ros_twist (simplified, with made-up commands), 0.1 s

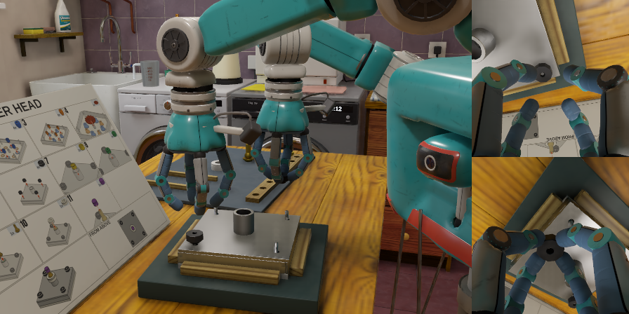R 370 -91 130, 1 -1 -100, 52 85 0, 19, tips 0 -16 121, 16 0 121, 0 16 121, -16 0 121. L 525 11 136, 0 0 -100, -4 100 0, 38, tips 0 25 123, 25 0 123, 0 -26 123, -25 0 123. Base. Camera 606 666 383, -20 -94 -27, -98 21 -1

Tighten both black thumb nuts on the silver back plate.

right_twist: {linear: {x: -0.007, y: 0.062, z: -0.069}, angular: {x: 0.01, y: 0.00, z: 0.15}}
right_gripper: {position: 0.004}
right_thumb: {thumb_x: 0.000, thumb_y: 0.000, thumb_z: 0.000}
right_index: {index_x: 0.000, index_y: 0.000, index_z: 0.000}
right_middle: {middle_x: 0.000, middle_y: 0.000, middle_z: 0.000}
right_ring: {ring_x: 0.000, ring_y: 0.000, ring_z: 0.000}
left_twist: {linear: {x: 0.018, y: -0.026, z: -0.089}, angular: {x: 0.00, y: 0.02, z: 0.10}}
left_gripper: {position: 0.038}
left_thumb: {thumb_x: 0.000, thumb_y: 0.000, thumb_z: 0.000}
left_index: {index_x: 0.000, index_y: 0.000, index_z: 0.000}
left_middle: {middle_x: 0.000, middle_y: 0.000, middle_z: 0.000}
left_ring: {ring_x: 0.000, ring_y: 0.000, ring_z: 0.000}
cmd_vel: {linear: {x: 0.000, y: 0.000}, angular: {z: 0.00}}
